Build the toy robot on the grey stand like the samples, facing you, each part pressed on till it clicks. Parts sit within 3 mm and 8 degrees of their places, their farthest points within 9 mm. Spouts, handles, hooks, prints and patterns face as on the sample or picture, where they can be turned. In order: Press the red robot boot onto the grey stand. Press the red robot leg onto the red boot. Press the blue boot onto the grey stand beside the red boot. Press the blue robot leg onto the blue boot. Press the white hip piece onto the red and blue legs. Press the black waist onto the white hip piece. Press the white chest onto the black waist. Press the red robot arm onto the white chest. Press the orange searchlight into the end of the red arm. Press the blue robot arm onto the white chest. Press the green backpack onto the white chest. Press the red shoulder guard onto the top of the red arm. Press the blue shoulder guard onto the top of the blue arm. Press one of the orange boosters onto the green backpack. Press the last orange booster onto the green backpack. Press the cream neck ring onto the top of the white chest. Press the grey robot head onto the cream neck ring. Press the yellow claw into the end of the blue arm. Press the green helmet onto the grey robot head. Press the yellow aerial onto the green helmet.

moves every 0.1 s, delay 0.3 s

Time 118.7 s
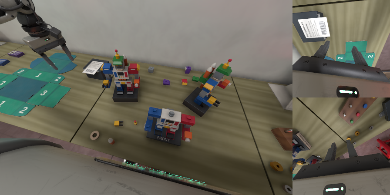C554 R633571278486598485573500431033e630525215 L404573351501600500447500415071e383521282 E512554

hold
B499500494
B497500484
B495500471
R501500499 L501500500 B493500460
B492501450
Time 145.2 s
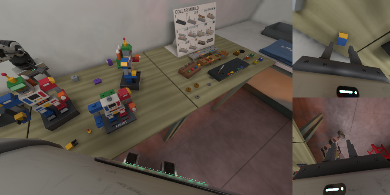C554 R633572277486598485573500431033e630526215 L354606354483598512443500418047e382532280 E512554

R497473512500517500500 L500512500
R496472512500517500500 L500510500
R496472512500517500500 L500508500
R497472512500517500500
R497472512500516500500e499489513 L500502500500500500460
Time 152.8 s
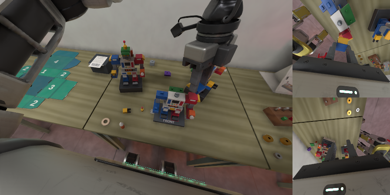C554 R628534296479598501495500400033e628510231 L539556298511598482584500555031e461506314 E512554

B497499586
B497499587
B497500587
L499500500 B497500586
B497500586
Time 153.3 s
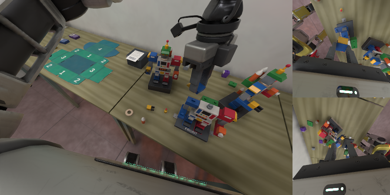C554 R628534295479598501495500400033e628510230 L539556298511598482584500555031e461506314 E512554

B497500586
B497500585
B497500583
B497500581
B497499579
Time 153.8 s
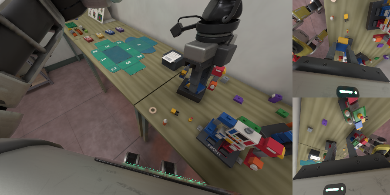C554 R628534295479598501495500400033e628510227 L539556298511598482584500555031e464506316 E512554

B497499577
B497500575
B497500572
B498500569
R501500499 B498500566
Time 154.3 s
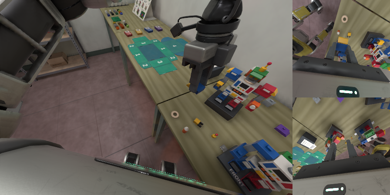C554 R628534296479598501495500400033e628510227 L539556298511598482584500555031e464506316 E512554

L501500500 B498500562
B498500559
B498500555
B498500551
B498500546
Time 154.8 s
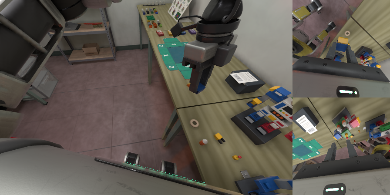C554 R628534295479598501495500400033e628510228 L539556298511598482584500555031e463506315 E512554

B498500542
B498500537
R500500499 B499500533
B499500528
L501500500 B499500523
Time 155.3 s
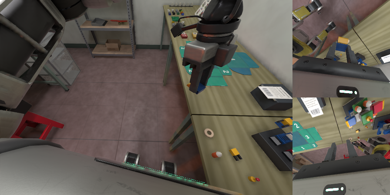C554 R628534295479598501495500400033e628510229 L539556298511598482584500555031e463506315 E512554

B499500518
R501500499 B500500513
B500500507
B499500502
B492500496
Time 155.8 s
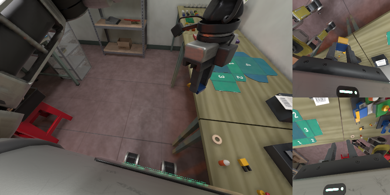C554 R628534295479598501495500400033e628510230 L540556298511598482584500555031e462506315 E512554

B481500489
R500499498 L500499498 B468500482
B456501476
R500499498 L500499498 B447501471
R500499498 B440502467
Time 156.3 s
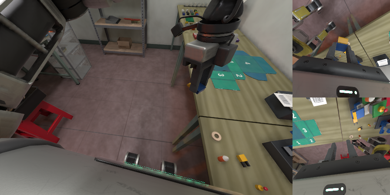C554 R628534295479598501495499400033e628510229 L540556298511598482584500555031e461506314 E512554

B437502465
L500500499 B437502464
B440502466
B445502469
L500500501 B452501473
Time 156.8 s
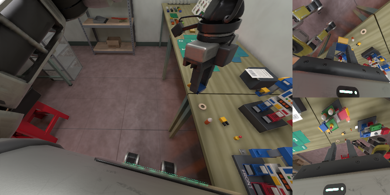C554 R628534295479598501495500400033e629510235 L540556298511598482584500555031e461506317 E512554

B462501478
B474501485
R499501503 L499501502 B487500492
B500500494
B511500484
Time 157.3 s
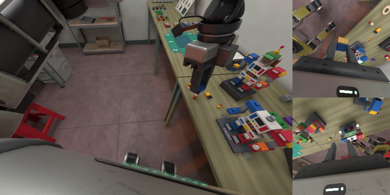C554 R628534295479598501495500400033e628511233 L540556298511598483584500555031e461506316 E512554

R501501501 B521499469
R502500499 L501500500 B530498453
L502500500 B537498442
R501501500 B542498434
B544497430
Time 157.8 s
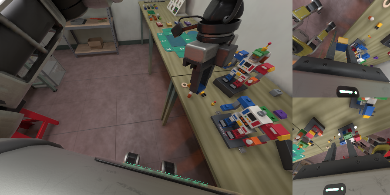C554 R628534295479598501495500400033e628510231 L540556298511598482584500555031e460506312 E512554

B544497429
B542497433
B537498441
B530499452
B521499466
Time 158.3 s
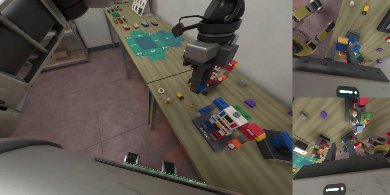C554 R628534295479598501495500400033e627511231 L540556298511598482584500555031e459506311 E512554

B511499482
R499499500
hold
L499500500
hold
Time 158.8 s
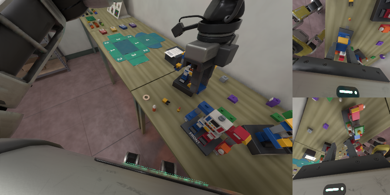C554 R628534295479598501495500400033e628511230 L540556298511598482584500555031e461506314 E512554

hold
hold
E498501
E482502
E454503
E419505
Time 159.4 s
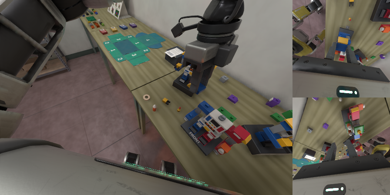C554 R628534295479598501495500400033e628510230 L540556298511598482584500555031e462506314 E512554

E390507
E374508
E374508
E390507
E421505
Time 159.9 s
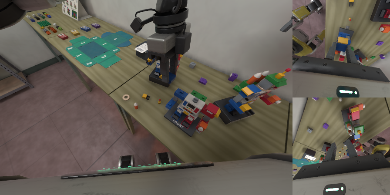C556 R598533335480598494530500404033e620510274 L514556308517598487560500580031e435505296 E492555

hold
hold
hold
hold
hold
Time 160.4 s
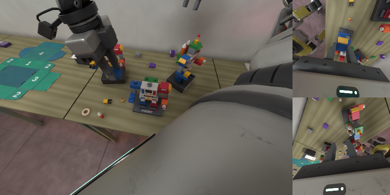C557 R540533368485598485570500429033e587509324 L477555305521598496517500599031e413505259 E465557

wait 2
R504510502500496500500 L507505504
R508521504500492500500 L513510508
R513532506500490500500 L518513511500501500500
R516539507500489500500 L519514512
R517542508500490500500 L519516512
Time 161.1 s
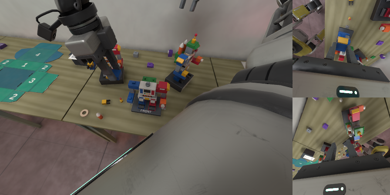C557 R539535369486598484574500432033e587510326 L478557306521598497516500599031e413505259 E464557

R517543509500490500500 L518518511
R517543508500490500500 L512518507500501500500
R517542508501490500500 L507516504
R516542508501490500500 L503510502
R516543508500490500500
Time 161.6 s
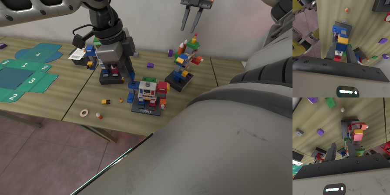C557 R548557373489598481585500448033e591517324 L488565312521598496517500599031e422509265 E464557

R516543507500490500500
R514543507501490500500
R512543506501490500500e495505504
R510541505500490500500e492503506
R507533503500490500500
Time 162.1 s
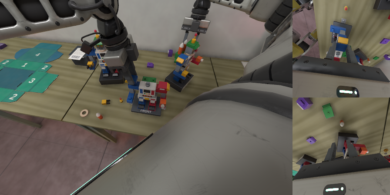C557 R557580377493598480594500465033e592522323 L489569313521598496517500599031e424512267 E464557

R504523502501491500500
R502512501501494500500
R500504500
hold
hold
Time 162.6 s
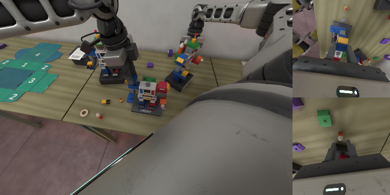C557 R561598379496598479598500482033e589525326 L489569313521598496517500599031e424511267 E464557

hold
hold
hold
L501500499
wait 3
R500507500 L501501500
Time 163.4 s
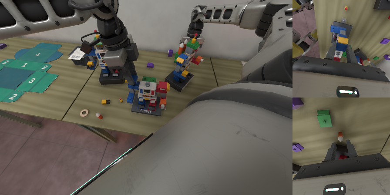C557 R560598379496598479599500483033e588525326 L489569313521598496517500599031e424511267 E464557

R500515500 L501503499
R500519500 L501507500
R500519500 L500509500
R500516500 L500511500
R500512500 L500513500
R500507500 L501516500500500501500
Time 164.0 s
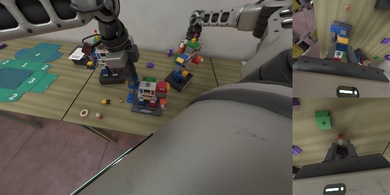C557 R560603379496598479599500483033e587526327 L490570312521598496517500599031e424512267 E464557

R500505501500500500467 L501519499
L502515499
R500500501 L502510500
R501494501 L502504500
R501485501 L502500499
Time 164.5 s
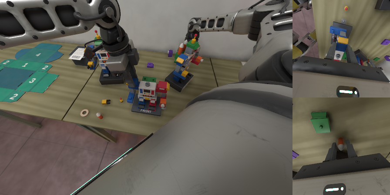C557 R560609380497598480599500483017e586528329 L489572313521598497517500599031e424514268 E464557

R500475501 L501498499
R499471500 L501498500
R500480500 L501497500
hold
hold
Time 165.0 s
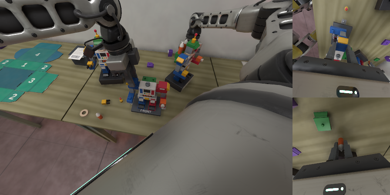C557 R560603379496598480599500483016e588526327 L490572312519598497517500599031e424512267 E464557

hold
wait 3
R500500499
hold
hold
hold
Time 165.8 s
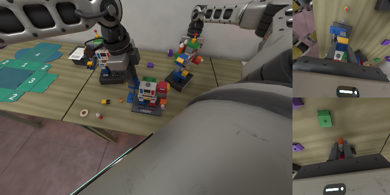C557 R561598379496598479599500483016e589525326 L490572312519598496517500599031e425512267 E464557

L500498500500500499510
L500498500500500499508
hold
hold
R495498499 L500497499
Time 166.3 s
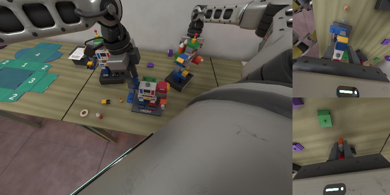C557 R560598379496598480599500483016e589525326 L490571313520598497517500599041e425512267 E464557

R485494496 L499488499500502501500
R473489494 L490484496501505504515
R463484491 L476487491502508509500
R456481489e489491507 L463494485503510512500
R455481489 L456500482504511512500
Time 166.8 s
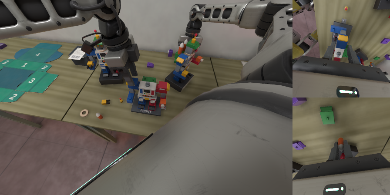C557 R556596378496598480599500483016e588525326 L489568312519598496519500598039e424511267 E464557

R455481488 L453504481504511512500
R456480486 L453506481504511512500
R458479482 L453506481505512512500
R461479477 L453506482505512512500
R465478472 L454506482506511512500
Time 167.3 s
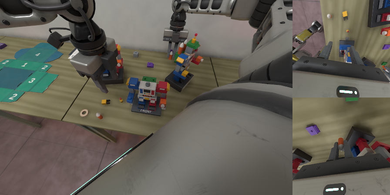C557 R533586372497598480599500483016e583521330 L468566304497600502538499593054e415504259 E464557

R471477468 L454506482506511512500
R477478463e499489499 L454505482507511511500
R482478459 L455505483507511510500
R488479456 L455505483508511510500
R493481455 L455505483508511510500
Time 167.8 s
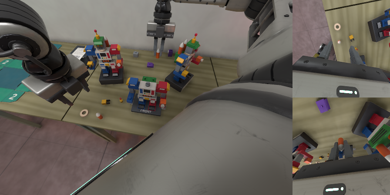C557 R514574358497598480599500483016e578517332 L443570294478596516557500582054e400501244 E464557

R496483454 L456505483509511510500e479507451
R496485452 L457506484509511509500e482510447
R497491454 L464508487509511508500
R497499457 L475510492509511508500
R498508468 L487508496506508506500
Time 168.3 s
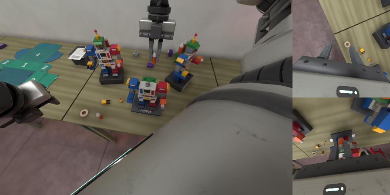C557 R509564333496598480599500483016e581513330 L418573284466587537573499568054e387503221 E464557

R499515483 L496504499503504503500
R500515494
R500508499499500500500
hold
hold
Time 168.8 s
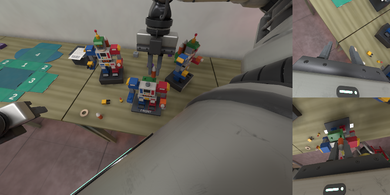C557 R508567317497598480599500483016e582513329 L409576281465579551582500557054e382510203 E464557

hold
R500502501
R500504501
R501507501
R501509500
R500512500
